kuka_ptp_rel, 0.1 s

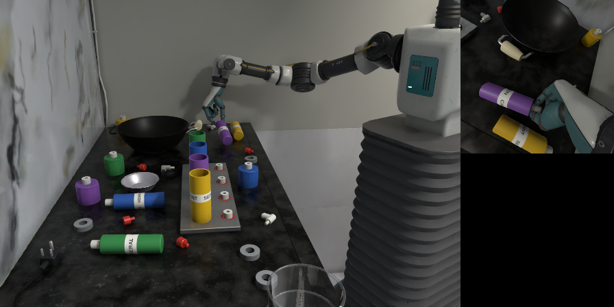R joints 26 63 72 68 -89 13, 417 -599 59, -27 36 -89, 86 -33 -40, 2, tips 15 37 123, 15 62 125, 7 44 66, -10 41 58, -21 40 52. Torso joints 323. Base. Camera 1090 671 503, -46 -81 -37, -87 49 0

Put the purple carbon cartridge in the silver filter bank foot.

PTP_REL {A1 -0.06, A2 0.13, A3 3.21, A4 1.45, A5 1.01, A6 -2.25}
GRIP(0.5)
